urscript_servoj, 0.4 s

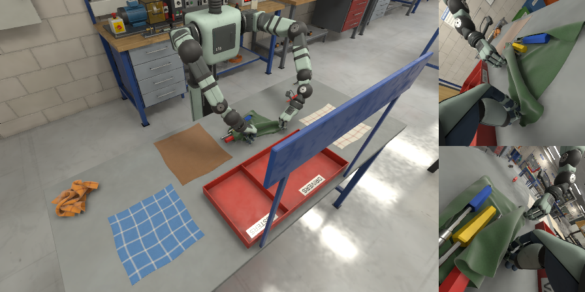R joints 107 22 16 83 -17 -25 -87, 525 -152 13, 1 0 -100, 22 98 0, 0, tips 14 42 103, 19 50 105, 4 32 102, -11 39 102. L joints 96 13 37 66 1 -34 -94, 561 51 13, 1 -1 -100, -7 100 -1, 0, tips 11 -35 104, 18 -42 105, 7 -43 106, -11 -38 102. Torso joints 783. Base. Camera 1078 -709 770, -57 40 -72, 58 81 -1
servoj([1.8662, 0.3890, 0.2832, 1.4536, -0.2899, -0.4313, -1.5186]) # right
rq_move(255) # right
set_thumb([0.014, 0.042, 0.103]) # right
set_index([0.019, 0.050, 0.105]) # right
set_middle([0.004, 0.032, 0.102]) # right
set_ring([-0.011, 0.039, 0.102]) # right
servoj([1.6840, 0.2339, 0.6381, 1.1490, 0.0088, -0.6003, -1.6436]) # left
rq_move(255) # left
set_thumb([0.011, -0.035, 0.104]) # left
set_index([0.018, -0.042, 0.105]) # left
set_middle([0.007, -0.043, 0.106]) # left
set_ring([-0.011, -0.038, 0.102]) # left
set_torso([0.783])
set_base([0.000, 0.000, 0.0000])

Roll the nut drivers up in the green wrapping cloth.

servoj([1.8894, 0.3847, 0.2802, 1.4687, -0.2739, -0.4376, -1.4991]) # right
rq_move(254) # right
set_thumb([0.016, 0.065, 0.089]) # right
set_index([0.017, 0.034, 0.098]) # right
set_middle([0.004, 0.029, 0.100]) # right
servoj([1.7100, 0.2454, 0.6339, 1.1843, 0.0151, -0.5926, -1.6394]) # left
set_thumb([0.016, -0.063, 0.089]) # left
set_index([0.016, -0.023, 0.096]) # left
set_middle([0.004, -0.034, 0.101]) # left
set_base([0.000, 0.000, 0.0001])
